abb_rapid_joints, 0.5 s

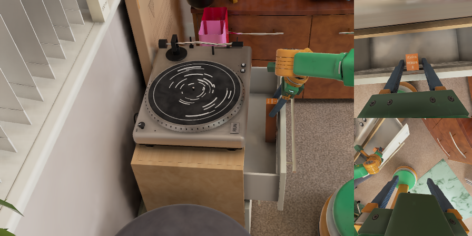R joints 127 26 -96 81 121 -104 58, 359 -105 859, 0 0 -100, 0 -100 0, 80. L joints 74 21 -117 84 52 -70 -51, 409 162 512, 28 31 -91, 73 -68 0, 48. Torso joints 549. Camera -325 869 1556, 63 -30 -72, -55 -83 -13
T_ROB_R: MoveAbsJ [126.6,25.9,-96.4,81.5,121.3,-104.3,57.7], vmax, fine, tool0;
T_ROB_R: g_MoveTo 80.0;
T_ROB_L: MoveAbsJ [73.5,20.9,-117.3,84.1,52.3,-70.2,-51.0], vmax, fine, tool0;
T_ROB_L: g_MoveTo 48.3;
Set_torso [548.7];

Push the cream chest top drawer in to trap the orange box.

T_ROB_L: MoveAbsJ [78.0,21.8,-116.2,94.4,52.6,-78.3,-45.9], vmax, fine, tool0;
